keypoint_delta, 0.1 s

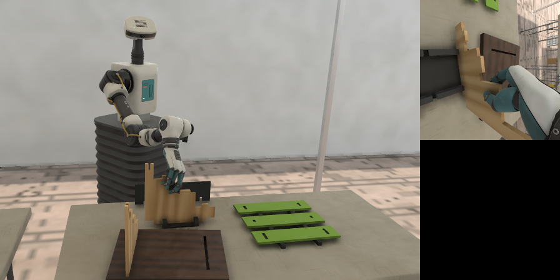R -136 587 1381, -46 88 -10, 73 30 -62, 13, tips 21 52 120, 21 74 126, 4 85 126, -12 48 111, -28 84 111. Base. Camera 746, 1 28 96, 100 -5 0

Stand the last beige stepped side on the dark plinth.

R501481499508504493489496508t494534473i501479495m500500500r502488490l500504499 B500500500
